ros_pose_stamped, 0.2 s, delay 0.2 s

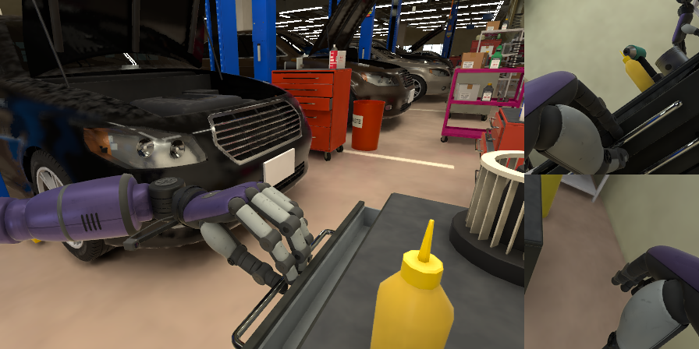R 721 -635 801, 0 0 -100, 100 0 0, 168, tips 26 -18 216, 37 182 218, 7 183 219, -22 184 213, -49 181 180. L 708 192 672, 51 -64 -57, -36 45 -82, 20, tips 27 -57 218, 36 -103 220, 7 -103 219, -22 -104 213, -48 -108 191. Camera 568 -175 1014, 26 89 -37, 96 -29 -3
right_pose: {position: {x: 0.7212, y: -0.6347, z: 0.8007}, orientation: {x: -0.707, y: -0.707, z: 0.002, w: 0.000}}
right_gripper: {position: 0.1680}
right_thumb: {thumb_x: 0.0261, thumb_y: -0.0185, thumb_z: 0.2162}
right_index: {index_x: 0.0369, index_y: 0.1823, index_z: 0.2183}
right_middle: {middle_x: 0.0069, middle_y: 0.1831, middle_z: 0.2193}
right_ring: {ring_x: -0.0219, ring_y: 0.1838, ring_z: 0.2128}
right_little: {little_x: -0.0491, little_y: 0.1807, little_z: 0.1800}
left_pose: {position: {x: 0.7081, y: 0.1921, z: 0.6723}, orientation: {x: -0.292, y: 0.837, z: -0.436, w: 0.153}}
left_gripper: {position: 0.0196}
left_thumb: {thumb_x: 0.0267, thumb_y: -0.0572, thumb_z: 0.2178}
left_index: {index_x: 0.0364, index_y: -0.1028, index_z: 0.2197}
left_middle: {middle_x: 0.0074, middle_y: -0.1032, middle_z: 0.2193}
left_ring: {ring_x: -0.0216, ring_y: -0.1036, ring_z: 0.2128}
left_little: {little_x: -0.0481, little_y: -0.1079, little_z: 0.1914}

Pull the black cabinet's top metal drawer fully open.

right_pose: {position: {x: 0.7212, y: -0.6347, z: 0.8008}, orientation: {x: -0.707, y: -0.707, z: 0.001, w: 0.000}}
left_pose: {position: {x: 0.7099, y: 0.1893, z: 0.6676}, orientation: {x: -0.292, y: 0.837, z: -0.436, w: 0.153}}
left_gripper: {position: 0.0040}
left_thumb: {thumb_x: 0.0258, thumb_y: -0.0653, thumb_z: 0.2179}
left_index: {index_x: 0.0364, index_y: -0.0930, index_z: 0.2197}
left_middle: {middle_x: 0.0074, middle_y: -0.0950, middle_z: 0.2193}
left_ring: {ring_x: -0.0216, ring_y: -0.0954, ring_z: 0.2128}
left_little: {little_x: -0.0482, little_y: -0.0981, little_z: 0.1914}
